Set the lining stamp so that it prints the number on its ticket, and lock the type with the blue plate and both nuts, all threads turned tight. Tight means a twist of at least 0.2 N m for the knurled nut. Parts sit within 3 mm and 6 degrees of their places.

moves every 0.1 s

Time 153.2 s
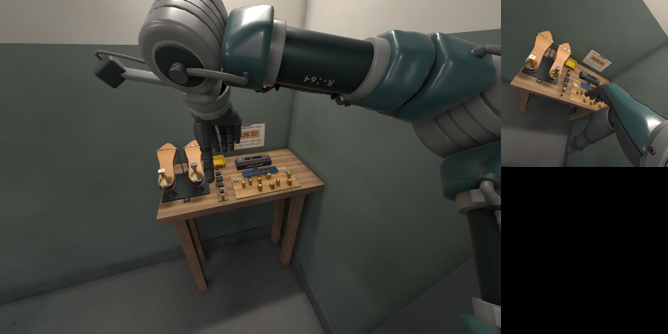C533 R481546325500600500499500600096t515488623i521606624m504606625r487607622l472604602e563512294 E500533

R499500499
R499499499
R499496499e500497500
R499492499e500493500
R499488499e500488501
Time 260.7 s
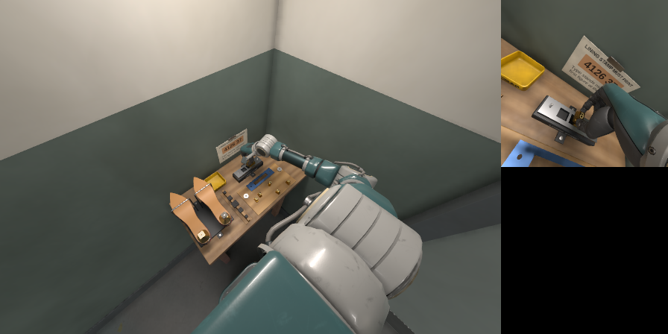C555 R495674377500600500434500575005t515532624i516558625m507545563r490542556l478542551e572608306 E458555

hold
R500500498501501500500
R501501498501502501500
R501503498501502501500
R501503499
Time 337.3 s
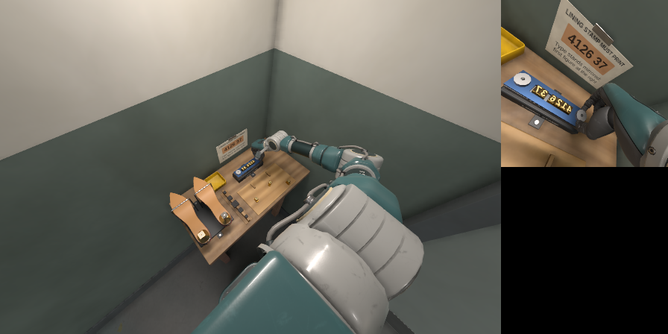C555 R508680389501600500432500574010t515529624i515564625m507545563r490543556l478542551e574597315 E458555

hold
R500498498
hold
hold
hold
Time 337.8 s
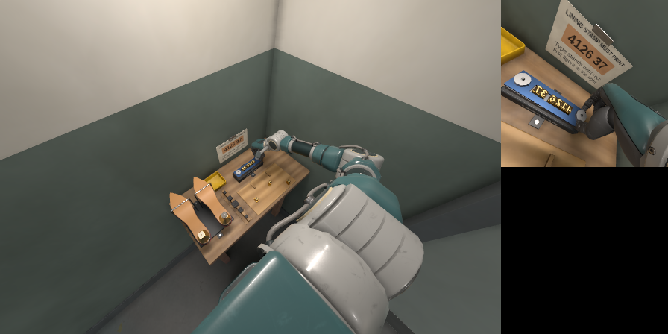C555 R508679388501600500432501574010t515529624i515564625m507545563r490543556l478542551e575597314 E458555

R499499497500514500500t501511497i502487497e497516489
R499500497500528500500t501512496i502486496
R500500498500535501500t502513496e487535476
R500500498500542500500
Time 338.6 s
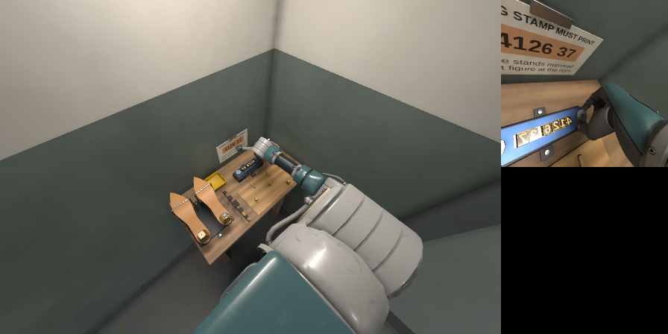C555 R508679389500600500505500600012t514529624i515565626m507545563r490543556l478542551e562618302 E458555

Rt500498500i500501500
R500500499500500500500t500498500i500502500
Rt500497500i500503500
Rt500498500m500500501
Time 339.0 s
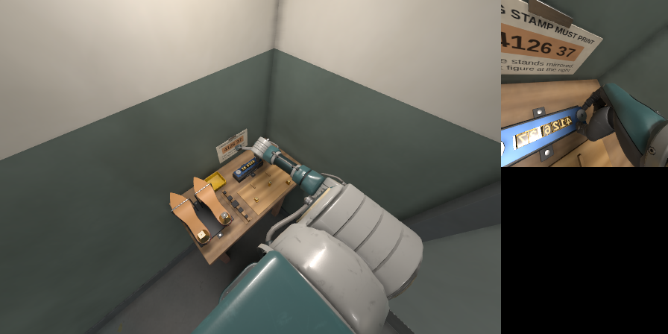C555 R508680389500600500506500600015t514526624i515568626m507545563r490543556l478542551e562618302 E458555

R499499499500499500500m500499505r500498503l500499501
R500499499500482500500t501499501m500498507r500498506l501498505
R501499500500461500500m500499507l500498504
R504499501500455500500m500500505l501499506
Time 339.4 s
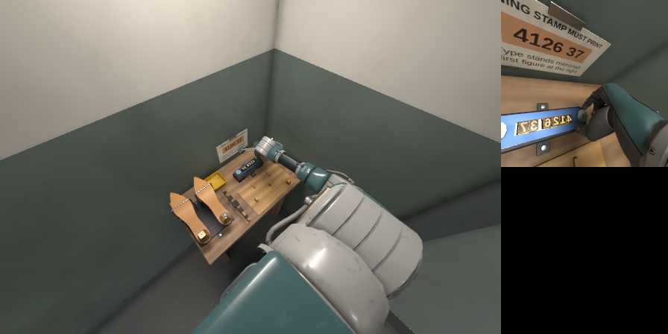C555 R508680389501600499480501598017t514524625i515570626m507543570r490540561l478540555e568613304 E458555

R505499502500461500500r500500502
R504498503500467501500m499500502r500500502l501500503
R503497505501473501500m499500502r500500502
R499497512501484501500r500500502l500500501
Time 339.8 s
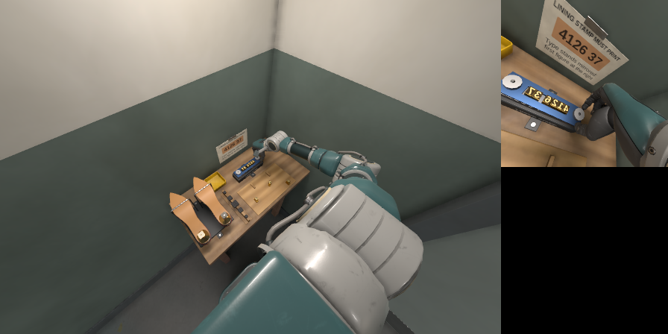C555 R509680390500600500436500577017t515524625i515570626m506543573r490540564l479539559e573600313 E458555

R495498514r500500502
R492499504
R491499492
R491499487t502501499
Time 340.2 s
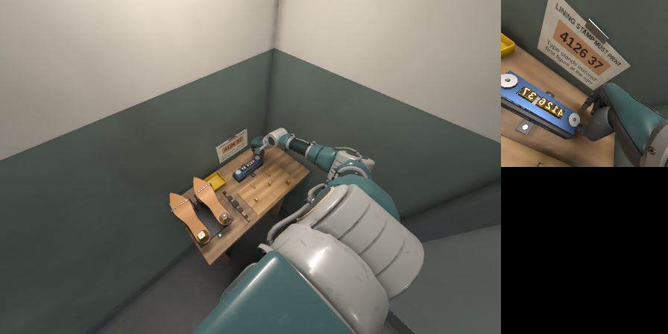C555 R507680393500600500432500574018t511523625i515570626m506543574r490540566l479539559e570601314 E458555

R490499488
R488499488t508503500
R490499487t509505500e502499499
R501499482t510508500
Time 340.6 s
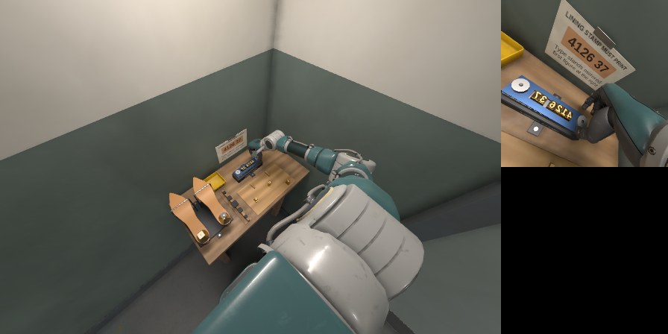C555 R504680389500600500432500574023t514519625i515570626m506543574r490540566l479539559e571601314 E458555

R513499481t506509499
R517499488t500503500
R514498499t497499500
R511499505t496498500
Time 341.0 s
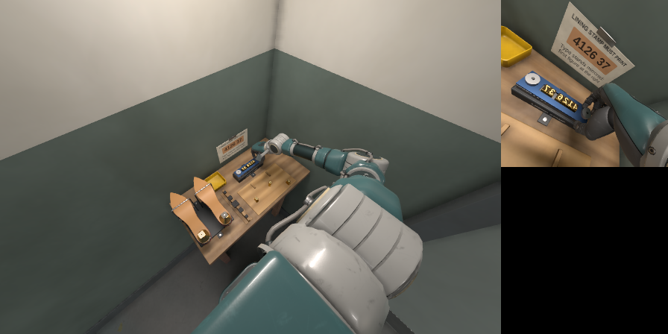C555 R509680385499600500432500574017t517526624i516573626m506543574r490540566l479539559e577597312 E458555

R512500506i499495499
R514500504i499493498
R510500506i500491498
R495500517i500490498
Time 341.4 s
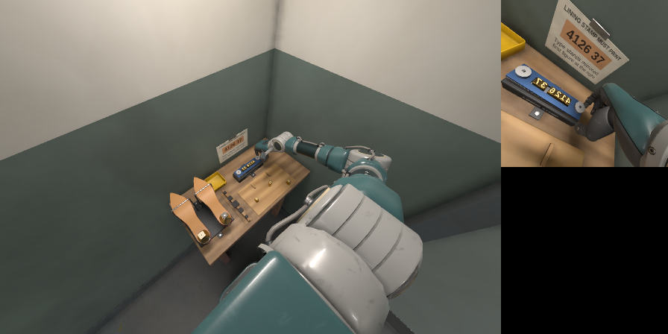C555 R513680388500600500433500574018t515525624i515572625m506543574r490540566l479539559e577596313 E458555

R481499522i500492499
R479498511i500499500
R487499495i500502501
R492499488i500503501
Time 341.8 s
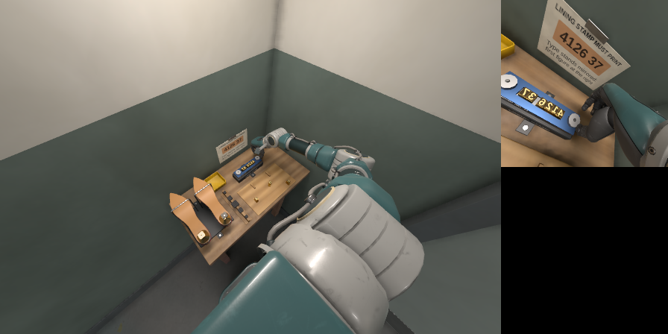C555 R507680393500600500432500574018t511523624i515567625m506543574r490540566l479539559e571600315 E458555

R491499487t505502500
R488499489t508503500
R490499487t510505500
R501499482t510508500
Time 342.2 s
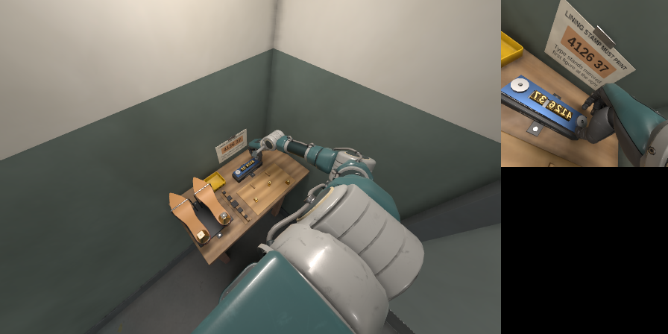C555 R504680389500600500432500574023t514518625i515569626m506543574r490540566l479539559e571600314 E458555

R513499480t506510499
R518499489t499502500
R514499499t497499500
R511499505t497498500
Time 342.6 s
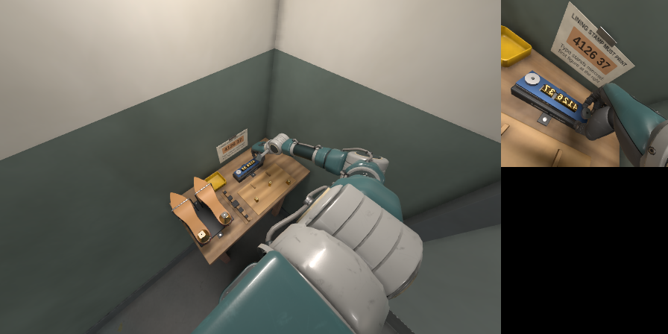C555 R509680385499600500432500574017t517526624i516573626m506543574r490540566l479539559e577597313 E458555

R512499506t498498500i499495499
R514499504i499493499
R510500506i500491498
R495500516i501490498
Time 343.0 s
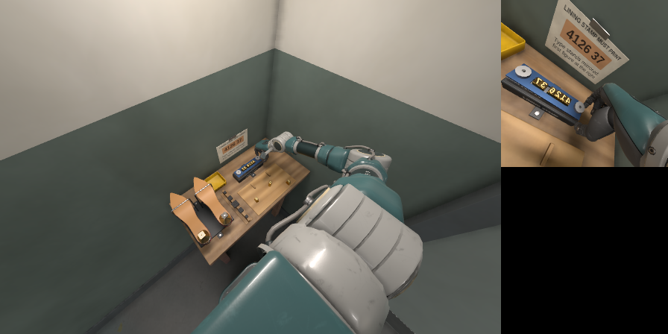C555 R513680388500600500433500574019t515524624i514572626m506543574r490540566l479539559e577596313 E458555

R481499522i501492499
R479498511i500500501
R486499496i500502501
R492499487t501502500i499503500
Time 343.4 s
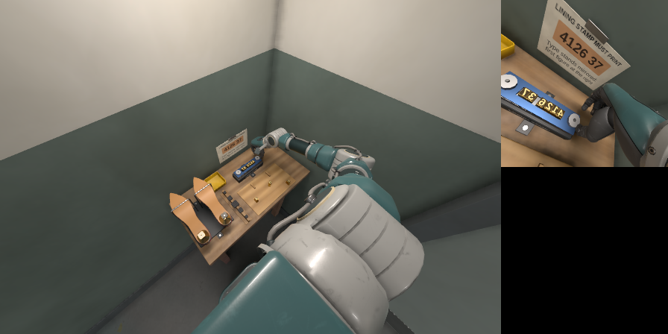C555 R507680393500600500432500574019t511522624i515568625m506543574r490540566l479539559e571599315 E458555

R492499487t505503500
R489499488t508503500i500501500
R490499488t509505500
R501499482t509508499
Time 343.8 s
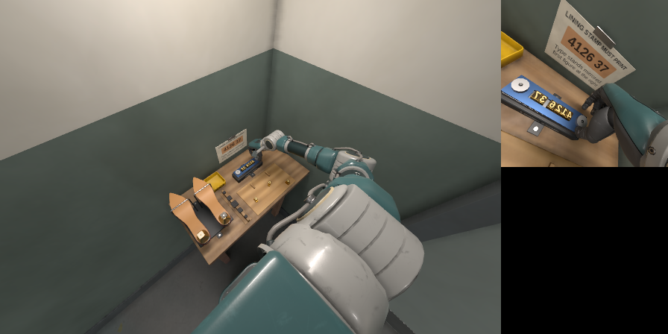C555 R504680389500600500432500574023t514519625i515569625m506543574r490540566l479539559e571600315 E458555

R513499481t506510499
R517499489t500502500
R514499499t497499500
R511499505
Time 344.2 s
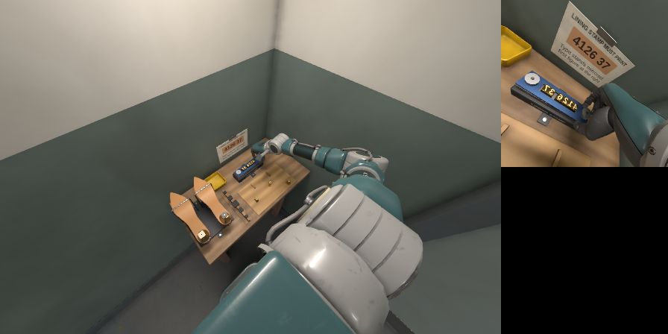C555 R509680385499600500432500574017t517526624i516573626m506543574r490540566l479539559e577597313 E458555

R510500505t498498500i499496499
R508500502i499493499
Ri499491499
Ri500490499
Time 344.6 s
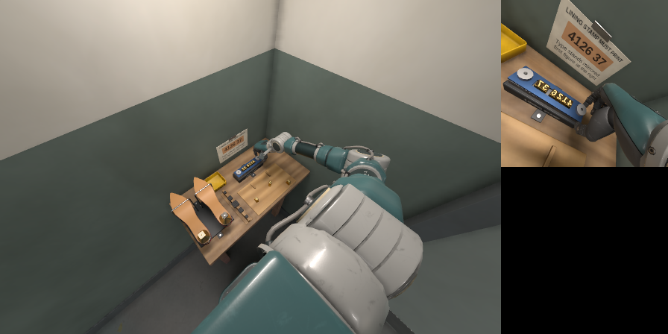C555 R512680387499600500433500574020t515524624i514575626m506543574r490540566l479539559e577596313 E458555

Ri501489498
Ri501488498
Ri501487498
hold
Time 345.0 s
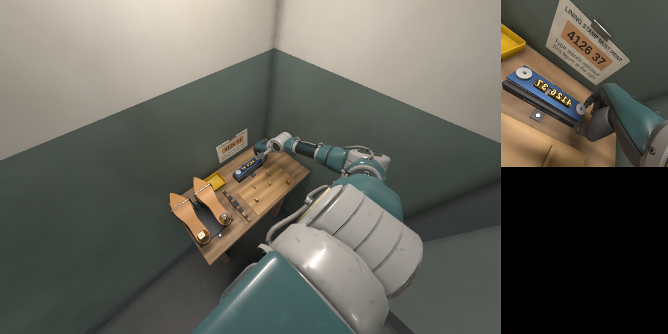C555 R512680387500600500433500574019t515524624i514574626m506543574r490540566l479539559e577596312 E458555

Ri502487498
R502500496i502486497
R506500497i502485497
R506500502i502485497
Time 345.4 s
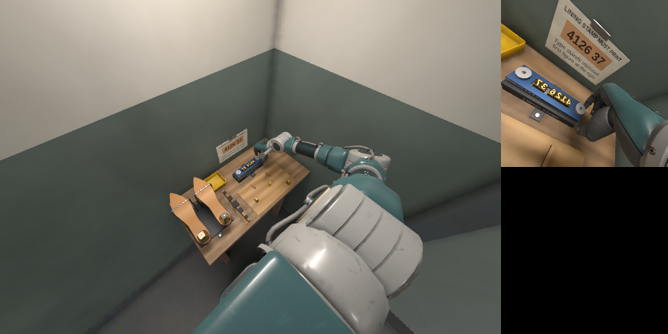C555 R512680387500600500433500574019t515524624i514572626m506543574r490540566l479539559e578596312 E458555

R494499515i503485497
R482499521i502489498
R480499511i500499500
R486500496i499508502
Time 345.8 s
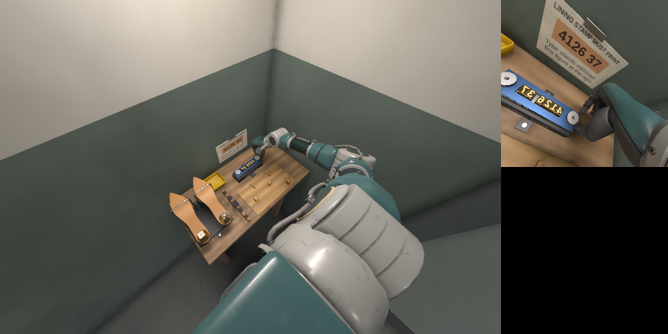C555 R508680394500600500433500574013t514523624i517558623m506543574r490540566l479539559e570599316 E458555

R491499488i498510502
R491499487
R489499488t507504501i499504501
R490500487t509506500
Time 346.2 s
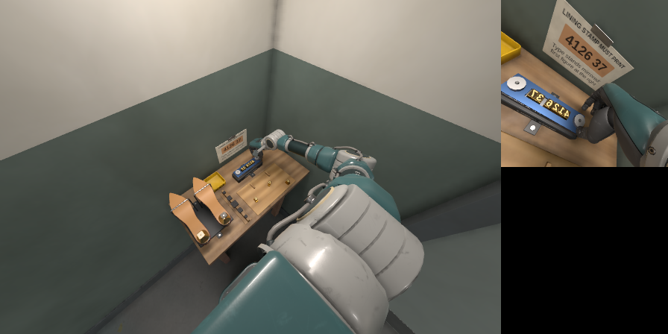C555 R505680390500600500432500574023t509518625i515568625m506544574r490540566l479539559e570600315 E458555

R501500482t510509500i500501500
R513499481t507510499
R518498489t500502500e516486498
R514499499t497499500
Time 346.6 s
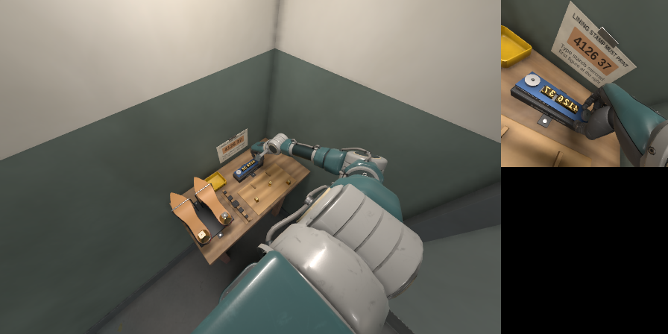C555 R508680385500600500433500574015t519527624i515571626m506544574r490540566l479539559e577597313 E458555

R511500504t496498500
R512500506
R514500504t499499500i499494499
R510500505i500492499
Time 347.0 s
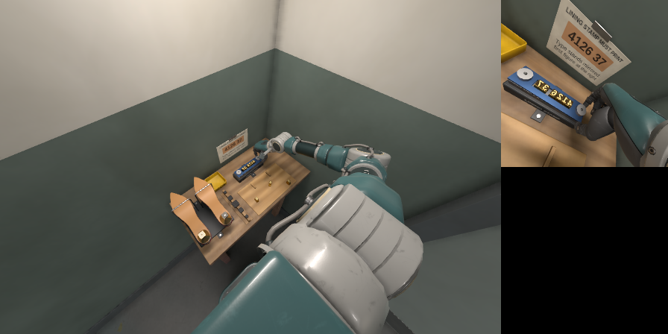C555 R512680387499600500433500574019t515525625i515575626m506543574r490540566l479539559e578595313 E458555

R495500516i500491499
R481499522i501492499
R479498511i500499500
R487499495i500502500
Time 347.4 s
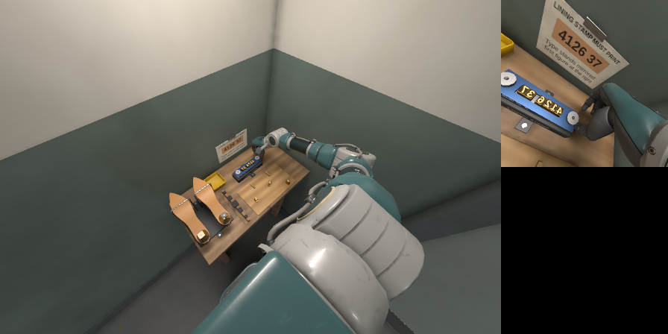C555 R508680394500600500433500574017t514523625i515566625m506543574r490540566l479539559e571598316 E458555

R492499487
R491499487
R488499488t507502500
R490499488t509504499
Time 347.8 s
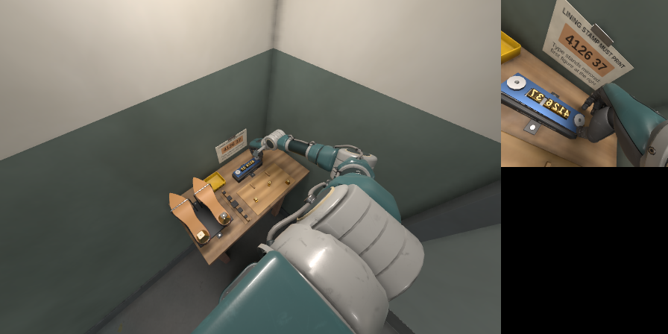C555 R505680390500600500432500574022t509519625i515569625m506543574r490540566l479539559e571599316 E458555

R501499482t510508499
R512499480t507509499
R517499488t501503500
R514499499t497499500
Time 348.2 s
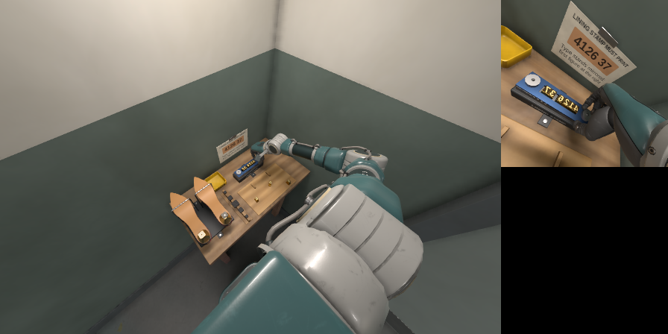C555 R508680385500600500433500574016t519526624i516570625m506543574r490540566l479539559e577596313 E458555

R511500505
R512500506
R514500504t499499500i499494499
R510500505i499492499
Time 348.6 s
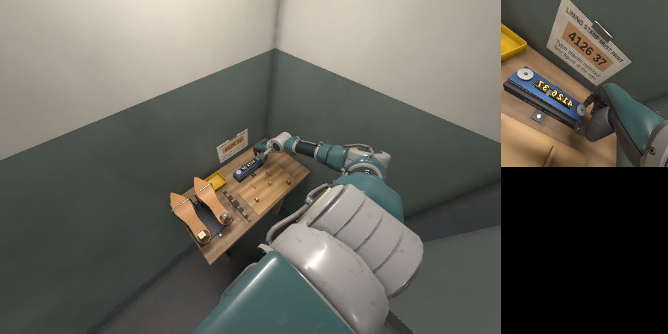C555 R512680387499600500433500574020t516525624i515575626m506543574r490540566l479539559e578594314 E458555

R496500516i500491499
R482499522i500492499
R479498511i500499500
R486499495i500502500
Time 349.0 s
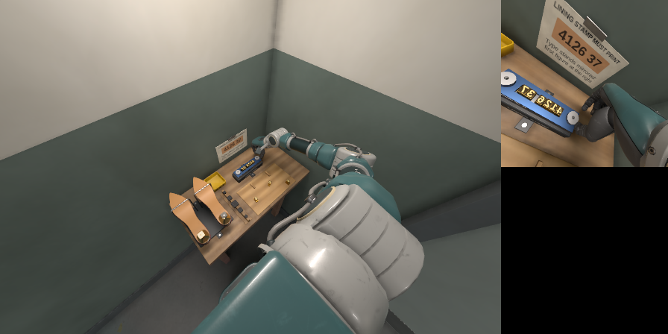C555 R508680394500600500433500574017t514523624i515567625m506543574r490540566l479539559e570598317 E458555

R491499488
R491499487
R489499488t507503501
R490499487t509505501
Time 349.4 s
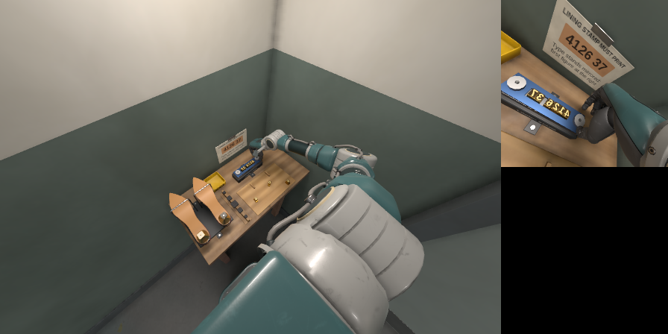C555 R505680390500600500432500574023t510518624i515569625m506543574r490540566l479539559e571599316 E458555

R501499482t509509500
R513499480t506510499
R517499488t500503499
R514499499t497499500
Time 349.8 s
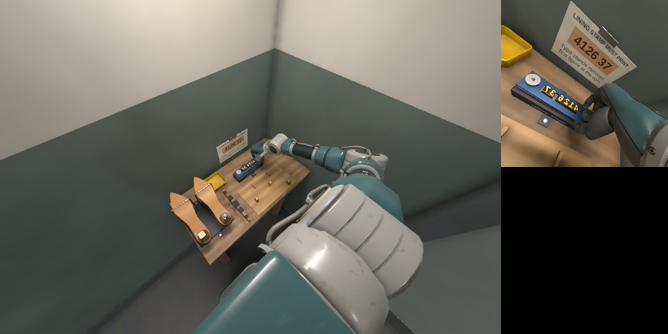C555 R508680385500600500433500574015t518527624i515571625m506543574r490540566l479539559e577596313 E458555

R511499505t497497500
R512500506t498498500
R514500504i499493499
R510500505i500492499
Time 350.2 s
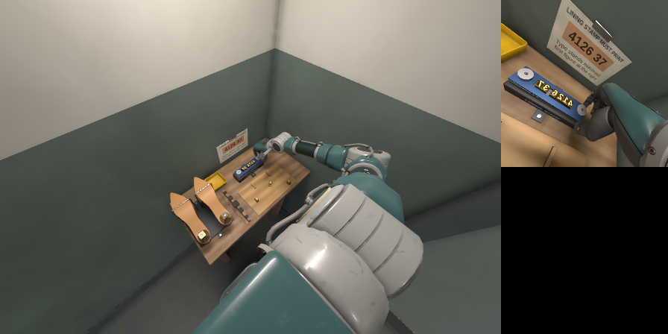C555 R512680387499600500432500574020t515525624i515575626m506543574r490540566l479539559e578594314 E458555

R496500516i500490499
R482499522
R479498512i500499500
R486499496i500502500
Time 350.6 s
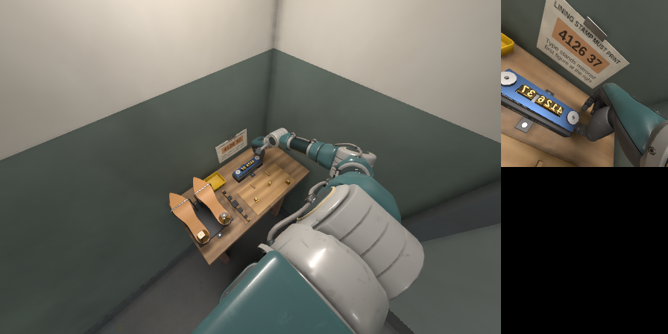C555 R508680394500600499432500574017t514523624i515567625m506543574r490540566l479539559e570598317 E458555

R491499488
R492499488i500502500
Rt508503500
Rt509504500
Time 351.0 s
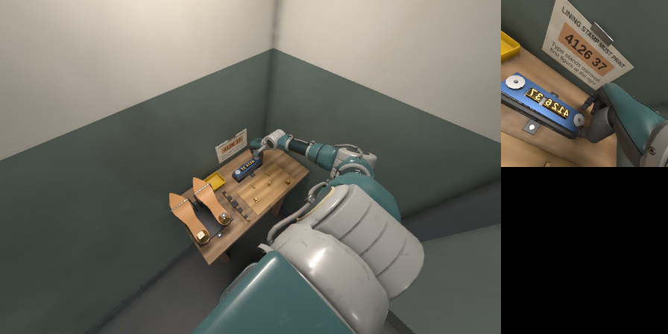C555 R505680391500600500432500574022t509520624i515569625m506543574r490540566l479539559e571598316 E458555

R496499497t510507500
Rt510509499
Rt509511499
Rt507512499
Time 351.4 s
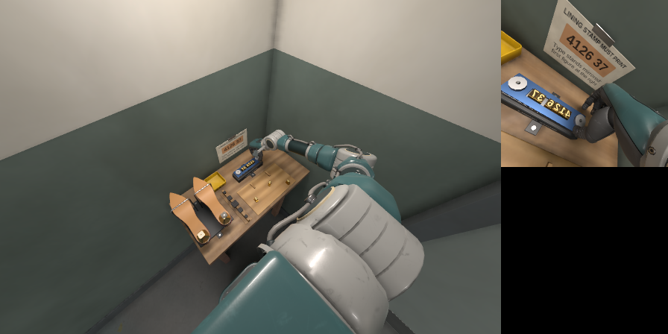C555 R505680391500600500432501574024t517518625i515569625m506543574r490540566l479539559e571598316 E458555

Rt504513498
Rt502514498
Rt500514498
R498498500t499515497
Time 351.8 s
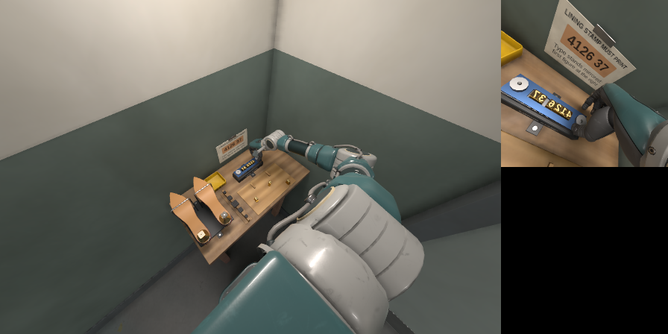C555 R505680391500600499432501574021t520520625i515569625m506543574r490540566l479539559e571598316 E458555

R495498499t498515497
R492498496t497516497
R497498489t497516497
R509498482t496514497
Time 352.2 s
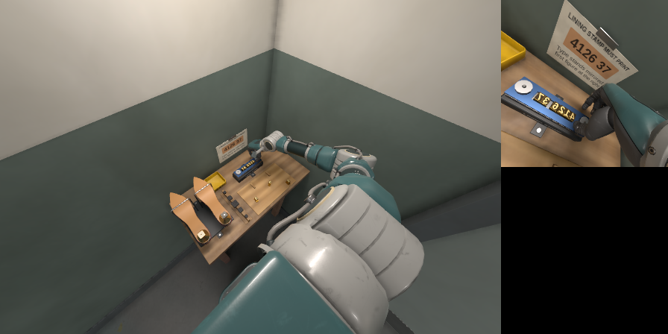C555 R504680388500600500433500574013t518529624i515569625m506543574r490540566l479539559e572599315 E458555

R517498485t496508498e519485496
R516498494t497499500
R511499502t500491502
R511500505t500489502i499496500
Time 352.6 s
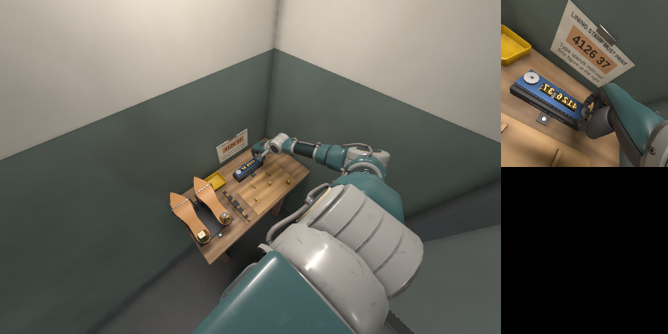C555 R509680385499600500432500574011t514533623i516574626m506543574r490540566l479539559e577594315 E458555

R513500505i499494500
R514499503i499492499
R504500510i500490499
R487500522
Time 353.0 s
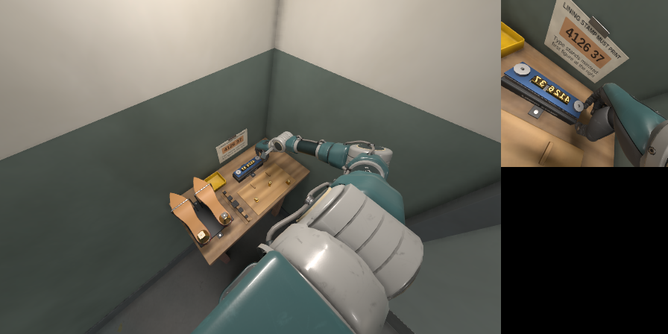C555 R513680389500600500433500574017t514525624i514570626m506543574r490540566l479539559e577593315 E458555

R478499518i501497499
R482499502i500502500
R491499490
R492498487t504502500
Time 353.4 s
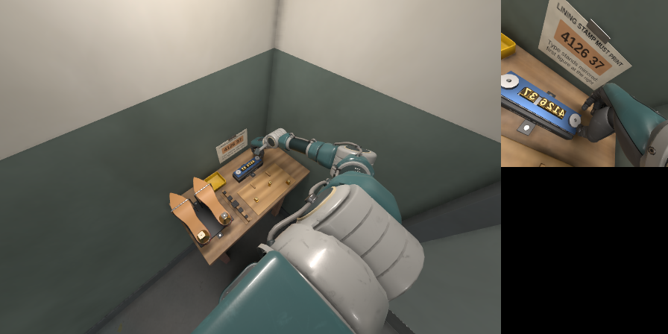C555 R507680392500600500432500574018t509523624i515568625m506543574r490540566l479539559e571597317 E458555

R490499488t507502500
R487499489t509503500
R495499485t510506500
R508498479t509510500
